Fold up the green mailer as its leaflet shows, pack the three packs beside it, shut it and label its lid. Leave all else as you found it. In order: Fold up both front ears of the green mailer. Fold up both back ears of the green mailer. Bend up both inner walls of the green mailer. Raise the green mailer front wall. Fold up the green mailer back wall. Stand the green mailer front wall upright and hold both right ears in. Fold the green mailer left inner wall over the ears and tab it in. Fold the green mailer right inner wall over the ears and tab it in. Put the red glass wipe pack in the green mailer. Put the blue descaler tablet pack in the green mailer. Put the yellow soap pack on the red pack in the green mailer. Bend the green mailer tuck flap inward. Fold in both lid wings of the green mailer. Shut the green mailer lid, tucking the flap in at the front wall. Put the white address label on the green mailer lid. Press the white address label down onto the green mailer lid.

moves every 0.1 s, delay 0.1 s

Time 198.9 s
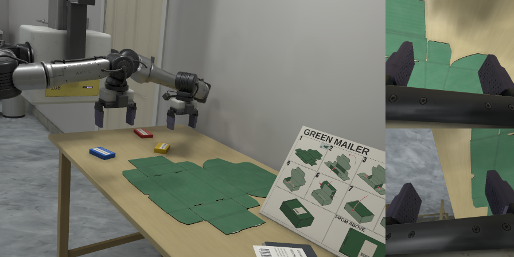C516 R450587543500600500581500559094e379552505 L503605619500600500581500559094e519580697

hold
R500499500 L500499500
R500496500e500496500 L500496500e500496500
R500491500e500491500 L500491500e500491500
R500487500e500487500 L500487500e500486500
R500484500e500483500 L500484500e500483500
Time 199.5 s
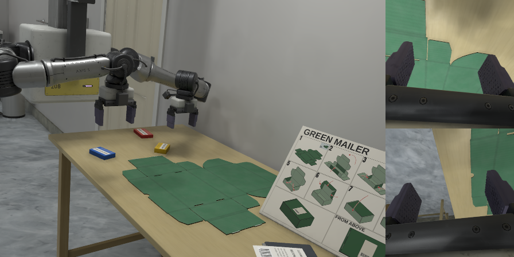C516 R450584543500600500581500559094e379549505 L503602619500600500581500559094e519576697

R500480500e500480500 L500480500e500481500
R500477500e500478500 L500477500e500479499
R500475500e500477500 L500475500e501478499
R500478500e500479500 L500478500e501480499
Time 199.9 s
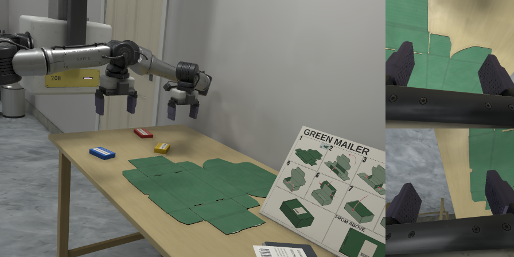C516 R450574543500600500581500559094e379539505 L503592619500600500581500559094e519567696

R500482500e500482500 L500482500e500482500
R500482500e500482500 L500482500e500482500
R500482500e500482500 L500482500e500482500
R500482500e500483500 L501482500e500482500
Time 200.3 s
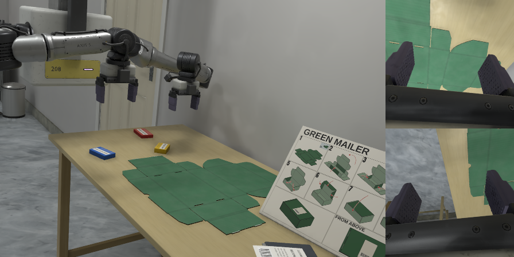C516 R450565543500600500581500559094e380531505 L503583619500600500581500559094e519559696

R500483500e500483500 L500482500e500482500
R500483500e500482500 L500482500e500482500
R500482500e500482500 L500482500e500482500
R500481500e500482500 L500482500e500482500
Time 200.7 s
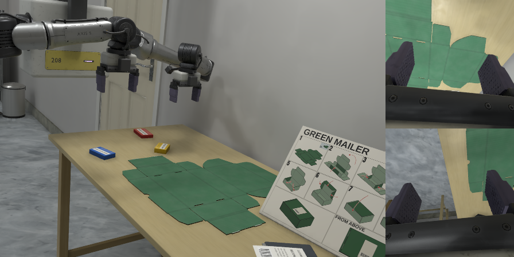C516 R450558543500600500581500559094e380523505 L503575619500600500581500559094e519551696

R500481500e500482500 L500482500e500482500
R500483500e500483500 L500483500e499483500
R500482500e500481500 L500481500e500481500
R500481500e500480500 L500480500e500480500
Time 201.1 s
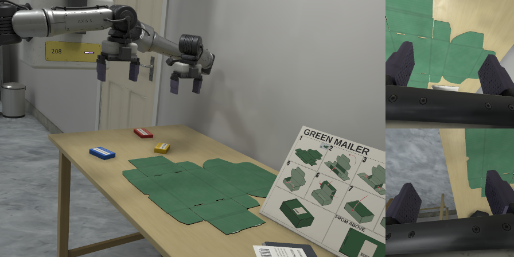C516 R450550543500600500581500559094e380517505 L503568619500600500581500559094e519545696

R500479500e500480500 L500479500e500480500
R500480500e500480500 L500481500e500480500
R500481500e500481500 L500482500e500481500
R500482500e500482500 L500482500e500481500
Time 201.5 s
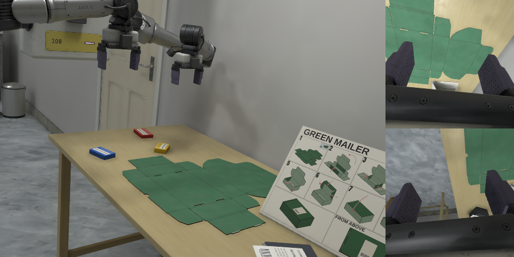C516 R450541543500600500581500559094e380506505 L503559619500600500581500559094e519534696

R500481500e500481500 L500481500e500481500
R500482500e500482500 L500482500e500482500
R500482500e500481500 L500481500e500482500
R500482500e500481500 L500481500e500481500
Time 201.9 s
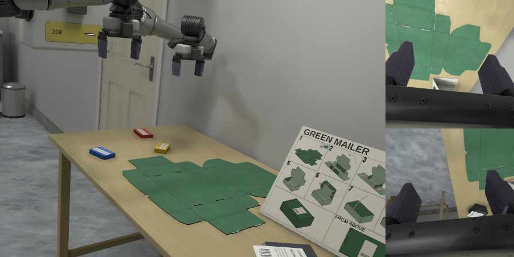C516 R450532543500600500581500559094e380498505 L503550619500600500581500559094e519526696

R500481499e500481500 L500482500e500481500
R500482500e500482500 L500482500e500482500
R500482500e500482500 L500482500e500482500
R500482500e500482500 L500482500e500482500
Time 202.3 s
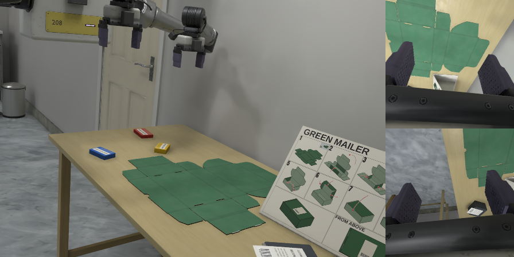C516 R450524543500600500581500559094e380490505 L503542619500600500581500559094e519518696

R500482500e500483500 L500483500e500482500
R500483500e500483500 L500483500e500482500
R500486500e500484500 L500486500e499483501
R500490500e500487500 L500490500e498485502
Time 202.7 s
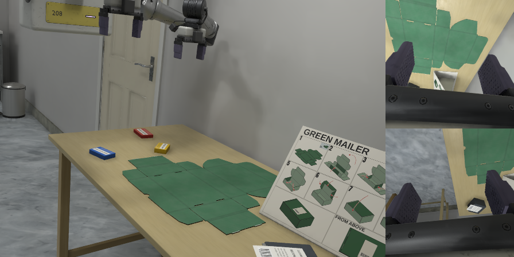C516 R450517543500600500581500559094e379482505 L503535619500600500581500559094e519510697

R500495500 L500494500e499491501
L500498500
hold
hold
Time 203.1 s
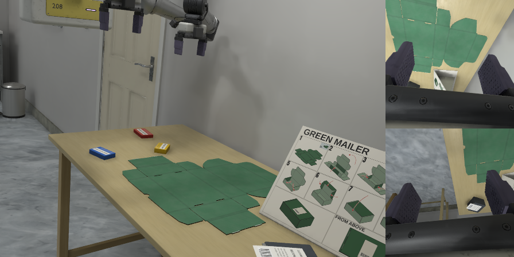C516 R450515543500600500581500559094e379481505 L503533619500600500581500559094e519508697

hold
hold
B501500501
B504500507
B508500516
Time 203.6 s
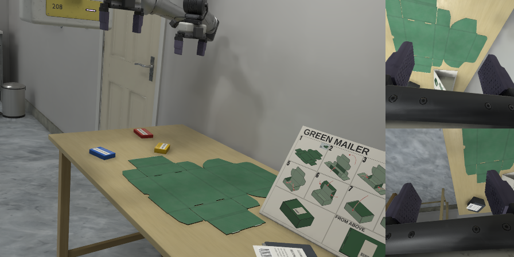C516 R450515543500600500581500559094e380481504 L503533620500600500581500559094e519508697

B514500526
B519499535
B524498543
B529498551
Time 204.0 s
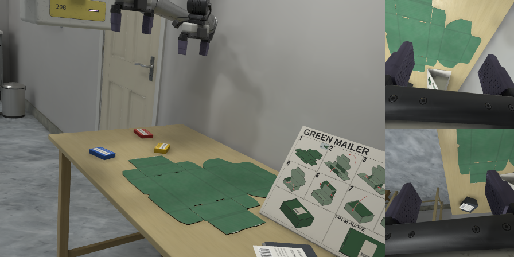C516 R462515544500600500575500566094e399481498 L508533625500600500575500566094e516508704

B533496558
B536494564
B539492569
B542488573
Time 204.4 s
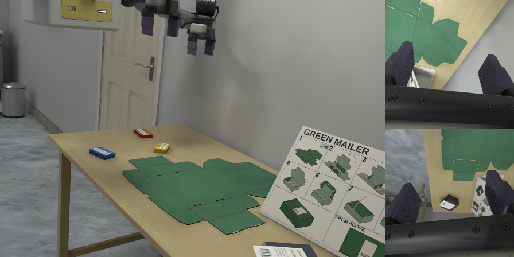C516 R482515546500600500564500577094e423481491 L514533633500600500564500577094e511508712

B544485577
B545483580
B544480580
B542477579
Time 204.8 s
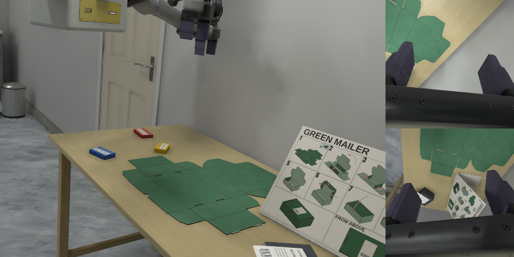C516 R511515553500600500541500591094e474481484 L520533645500600500541500591094e493508721

B539475578
B536474575
B533474572
B529474567
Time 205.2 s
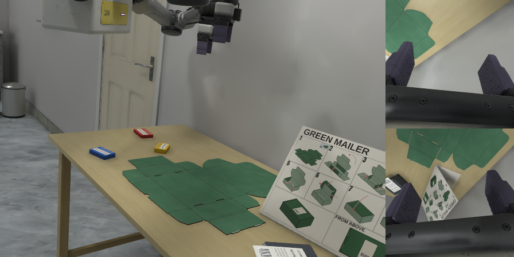C516 R531515562500600500518500598094e509481486 L517533653500600500519500598094e473508720

B525475562
B520477555
B516479548
B513483540
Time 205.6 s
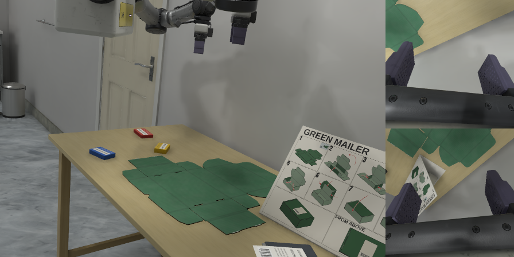C516 R541515570500600500500500600094e532480491 L511533658500600500500500600094e456508716

B510487531
B506490521
B503495512
hold
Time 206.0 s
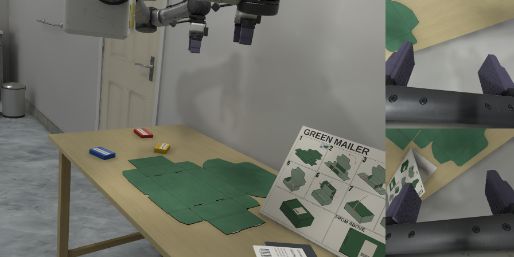C516 R544515574500600500492500600094e540480493 L507532659500600500492500600094e450508713

hold
hold
hold
hold
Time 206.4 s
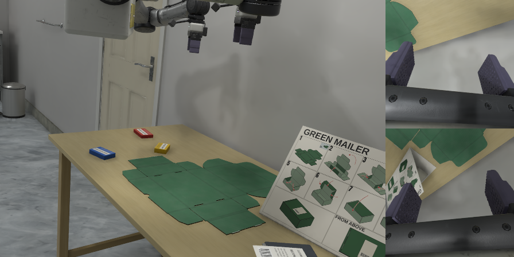C516 R544515575500600500491500600094e541481494 L507533659500600500492500600094e449508713

hold
hold
R497510492500498500460 L499512495500499500460e500497501
R494520484501497500460 L498525489500497500460e501502499
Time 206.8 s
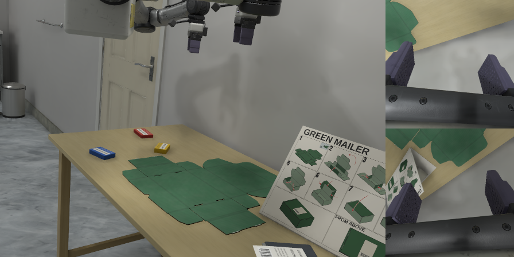C516 R544515575500600500491500600094e541482493 L507533659500600500491500600094e449507713

R491529476501495500460 L496536483499496500460e500517494
R490534472501494500500 L496543480498495499500e499528489
R489538470500494501460 L496547479499495499460e499532488
R489538470500494501467 L496547479499495500466
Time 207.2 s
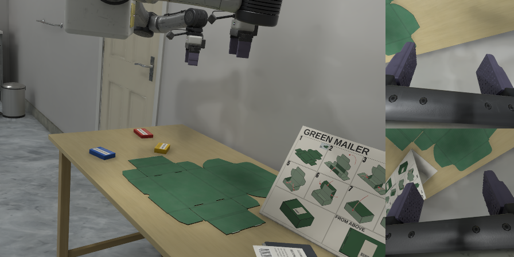C516 R541529564500600501483499599078e537490480 L506550652501600499485502599079e449518709

R490537470501493500500 L496546479499495500500
R489537470501493500500 L495545478499495500500
R489538470501494501500 L493543475499494499500
R489538470501494501500 L490540472499494499500
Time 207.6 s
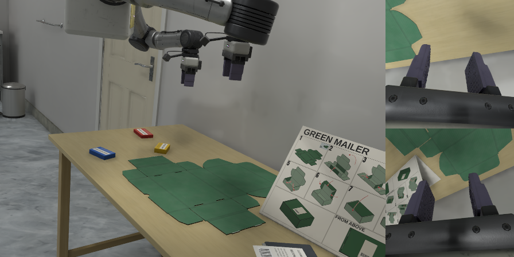C516 R536546550499600502473497596050e530500466 L504571642501600497477503597050e448532702

R489538470501494500500 L485535468499495500500
R489537470501494500500e478513473 L481531465499495500500
R489537470501494500500e478510474 L478526463499495499500
R489538469501493500500e477510476 L476522461499495499500
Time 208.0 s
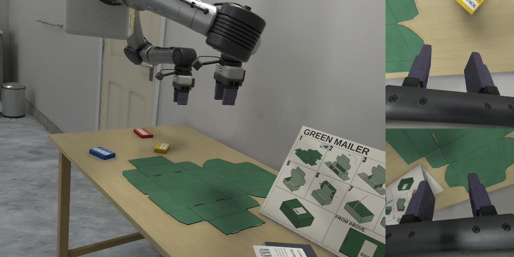C516 R532562537498600504465496593050e521506453 L497586627502600496469504595050e444546691

R489538470500493501500e477510477 L475520460499495500500
R490538470500494501500e477509479 L475520460499495500500
R490537470501494500500e477508480 L476520461500495500500
R489538469501494500500e477507481 L475520460499495500500
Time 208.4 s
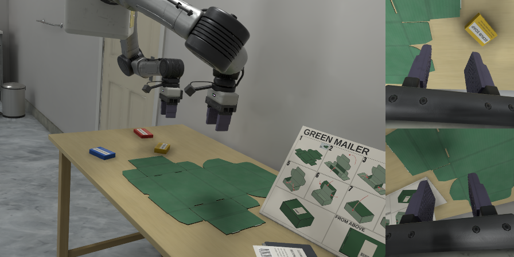C516 R527579523497600505455494589050e511510444 L487595610503600495462506592050e439558678

R489537470501494500500e479506484 L475520460499495499500
R489537471501494500500 L475521461499495499500
R489538470501493500500 L476521460499495500500
R489538470501493500500 L476520460499495500500e478515463
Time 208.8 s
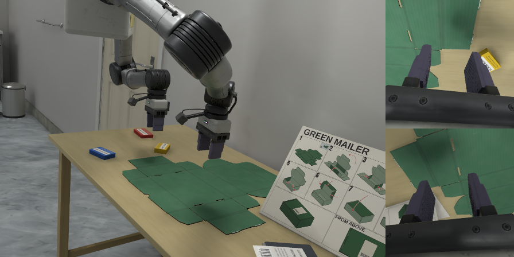C516 R523596510496600506447493584050e502513437 L476604592504600494454507589050e432566663

R490538471501494500500 L476521461499495500500e476512464
R491539474501495500500 L476523462499495500500e479509467
R492541478500496500500 L480530469499496499500e485506474
R494541484500497500500 L485535476499497499500e490504481
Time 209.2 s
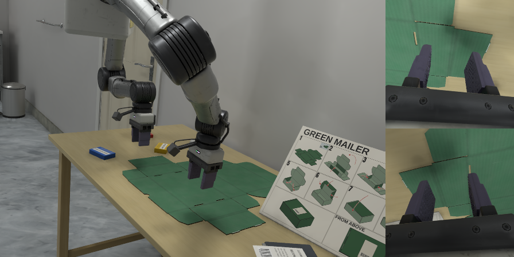C516 R519611499495600507440491580050e498516435 L467613576504600493448508585050e425570650

R497536492500498500500 L492533488e496503489
R500526498 L497526497
R501513501 L501514501
R500504501
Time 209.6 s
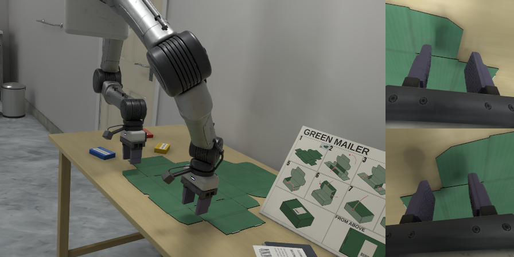C516 R517627494495600507437491578050e497523439 L463627570505600493446509584050e423571645

L500500499
L500500500
R500501500 L500502500
R500510499 L501510498
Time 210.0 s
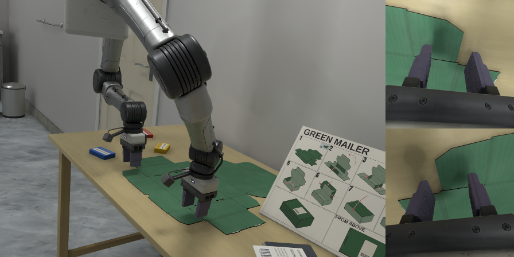C516 R517628494495600507438492578050e497523439 L463628570505600493446509584050e423571645

R500518499 L503518496
R500517500 L502517498
R500511500 L501511500
R500507500 L500507500
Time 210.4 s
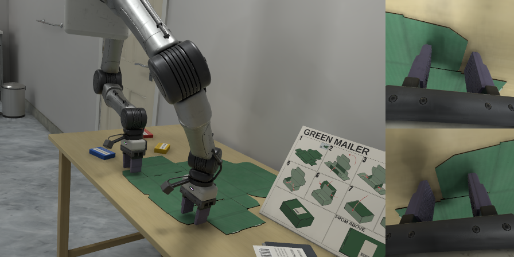C516 R517634494495600507438491578050e498527442 L464634569505600493446509584050e424572642

R500506499 L500506499
R500505500
R500505500
hold
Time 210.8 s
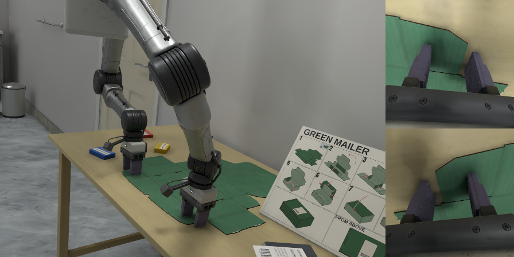C516 R517635494495600506438492578049e498527442 L464635569504600494446508584050e424572642

L500505500
L500505499
R497503503 L502503497
R495501506 L504502494
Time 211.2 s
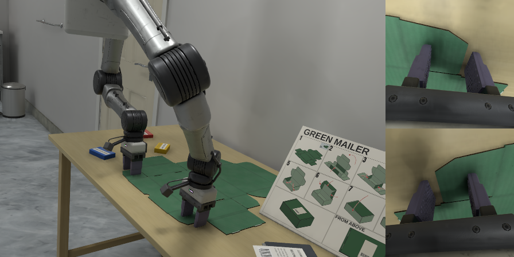C516 R517635494496600505437493578051e498528442 L464635568504600494446507584051e424572641

R494501508 L505501491
R494501509 L506501490
R496500505 L504500494
R496500505
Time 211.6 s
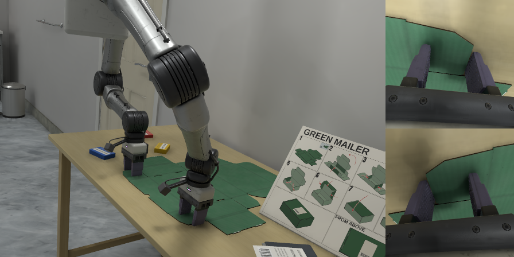C516 R516635496496600505438493578052e497528443 L465635567504600495446507584052e425573639

R495498506 L502498497
R494496508502499501500 L500496500
R493494510506499501500e500495497 L498493502497500495500e497497511
R492493512510499500500e497494494 L498492504496501490500
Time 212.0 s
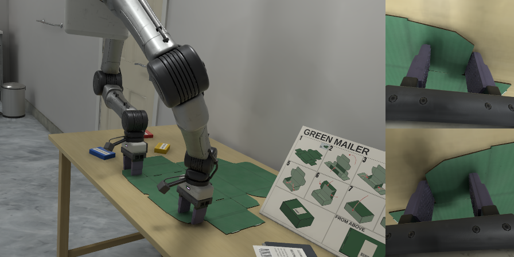C516 R515634497496600508438491578052e497527442 L464634568506600494446509583052e424572642

R492492512513499498500e492494491 L498492504496501487500
R491492512515498497500 L497491503497501485500
R492492510516500497500 L499490499498500485500
R494493508515501497500 L502491496498499486500
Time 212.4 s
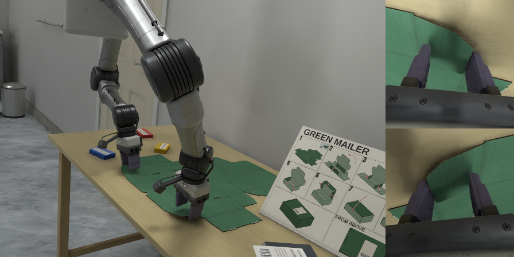C516 R513630500500596527438479575052e493524437 L463630570526596492449521583052e418569647

R496496506509501498500 L503494495498499491500
R496499505504500500500
R497500505
hold
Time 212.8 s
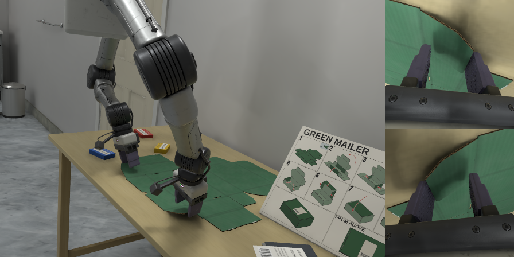C516 R513629501503594534438475575052e491524435 L463629570533594492449525583052e416569647

R497500506502499501500 L503499497498500498500
R496497507505502502500 L504496496496498496500
R495493509508505504500 L506491495494495494500
R494488511510506505500 L508486493491493492500
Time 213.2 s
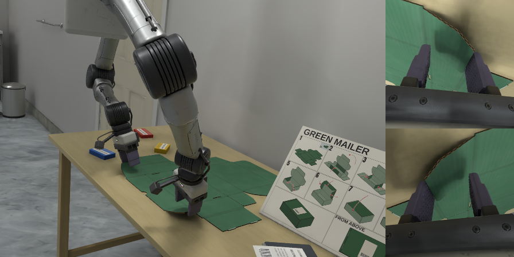C516 R513627501503592538442470576052e491522434 L463627570537592490447530579052e414568647

R493484513511505506500 L509482490490494492500
R490480516507500505500 L511480485493500495500e504502497
R485479521502495503500 L514480478496506499500e516507492
R481485525499492504500 L517486474497508503500e523509487
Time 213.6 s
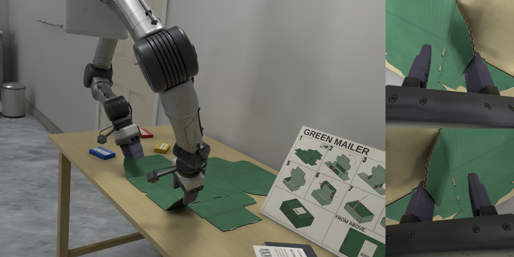C516 R508620507497588547446459574050e491520433 L467620564544588482448541575050e413568647

R480494526496491507500 L517494471496509506500
R481504528495494508500 L519503472494506508500
R482511528494498509500 L519511474493502509500
R484520524494500510500 L516520478493500509500
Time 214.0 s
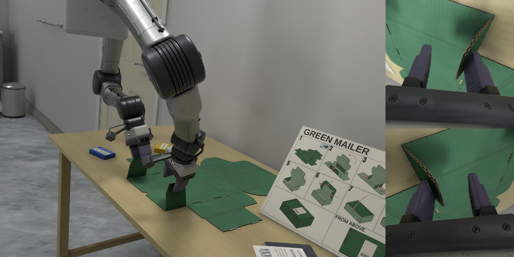C516 R500619518484590540443458571050e494523437 L476619552533590472451542576050e423572640

R488525519495500509500e515521527 L513525483494500508500
R492524512497500505500e510516521 L508523490497500505500
R496517506499500501500 L504517495
R499502498501500499500 L499502500500500499500
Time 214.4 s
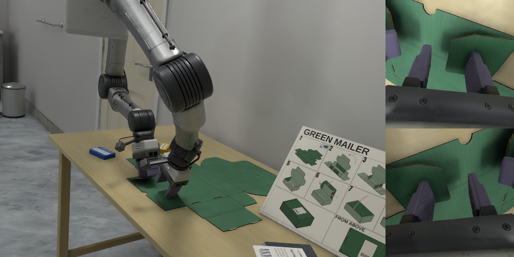C516 R495629526475591534447458574050e500533449 L481629546525591466447542574050e431574632

R503488493502500498500 L495488506501500497500e496499508
R508479487502500496500 L491479512503500496500e491498513
R512475484504500494500 L489476516504500494500e486497515
R517478482505500493500 L489478522505500493500e484495519
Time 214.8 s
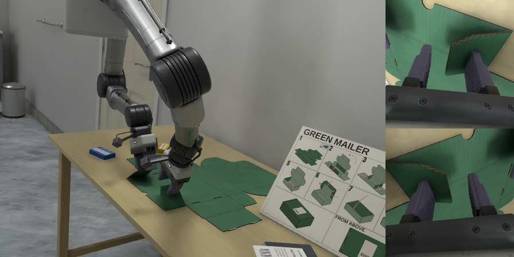C516 R498623522479591537445458572050e498529444 L478623549529590469449542575050e429573636

R524483483505500492500 L492483529505500493500e487494524
R536490492 L504491537504500495500e496493530
R544497502501500498500 L517497541e507493533
R549503509498500498500 L527503542503500502500e517493531
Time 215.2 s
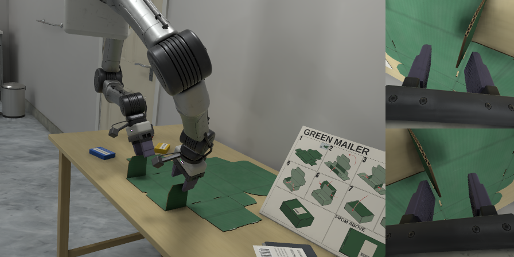C516 R513616517487590542442459570050e500521440 L478616565536590474452542578050e425570650

R547507511494499498528 L528508540504500505528e523493526
R544511513490499498500 L528511537505500508500
R544513515489500498500 L529513536506501510500
R544514515488500498500 L530513536506501510500
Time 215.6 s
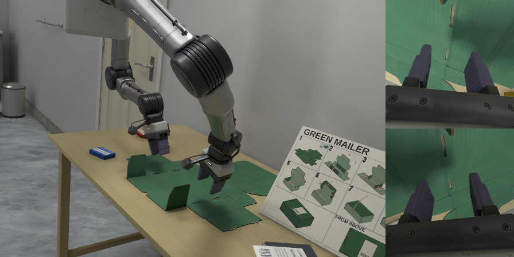C516 R533621523490595531440469574062e511524453 L490621582526595481449530581057e436567660

R544513515488499498500e528507542 L530513535506501510500
R544513515488499497500e526506545 L530514535507501511500
R543512514488500497500 L529513534506501510500
R534510511490500498500 L523509527505500508500
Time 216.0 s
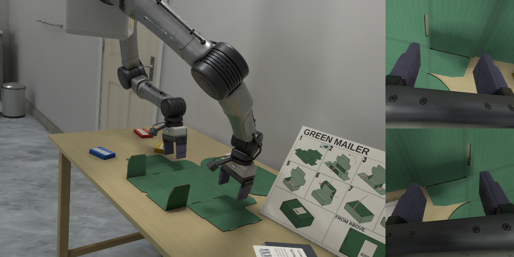C516 R552627530493599513438485577078e522527472 L503627598510599489447515583078e448564665

R523508509493499499500 L515507520504500506500
R511504504496500499500 L508504510
hold
hold
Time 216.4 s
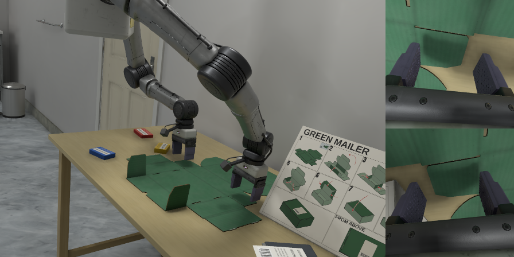C516 R559629533494600507438491578078e524529480 L508629604505600492446509584078e452563666

hold
R502509499 L502509497
R503517499500499500500 L504517495
R500516500 L503516496e506503493
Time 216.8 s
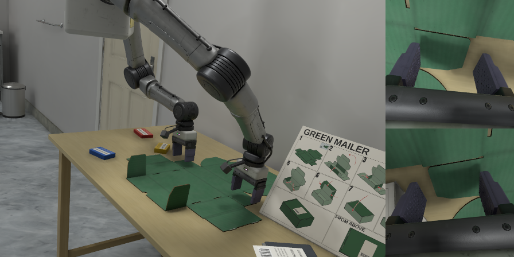C516 R559632533494600507438491578078e523532483 L509632603505600492446509584078e452564664

R499511502 L502510497
R497505505 L504505496
R495502507 L505502493500500500500
R494501508 L507501490
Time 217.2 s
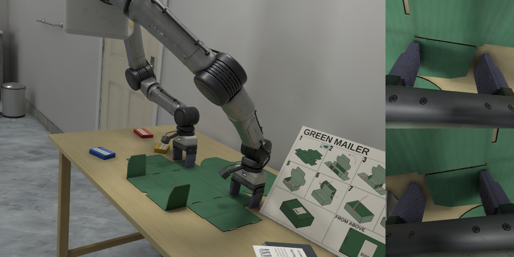C516 R558635534495600506438492578079e522533485 L509635601504600494446507584080e455565661

R494501508 L506501490
R496500506 L503500495
hold
R497498505 L502498496
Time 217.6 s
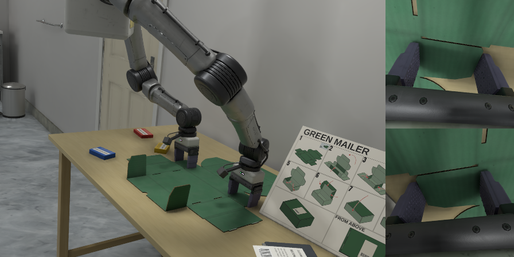C516 R558635535495600505438493578080e523533485 L511635600504600494446507584080e456566660

R497496504502499501500 L502496496
R497493504506499500500 L502493496497501495500
R497492504510499499500e498495485 L502490496496501490500
R495492504513499499500 L501490495497501487500
